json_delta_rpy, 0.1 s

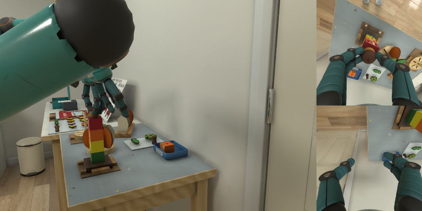R 464 -213 245, 40 -11 -91, 28 96 1, 69, tips 0 -44 145, 12 43 146, -12 43 147. L 494 -11 213, 0 0 -100, -5 100 0, 26, tips 0 23 146, 12 -20 147, -12 -21 147. Base. Camera 130 -718 361, 68 71 -18, 72 -69 -2

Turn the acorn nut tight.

{"left": {"rotation": {"roll": 0.0, "pitch": 0.0, "yaw": -1.8}, "grip": 0.08, "thumb": {"thumb_x": 0.0, "thumb_y": -6.0, "thumb_z": -2.0}, "index": {"index_x": 0.0, "index_y": 4.8, "index_z": -1.5}, "middle": {"middle_x": 0.0, "middle_y": 4.8, "middle_z": -1.5}}}
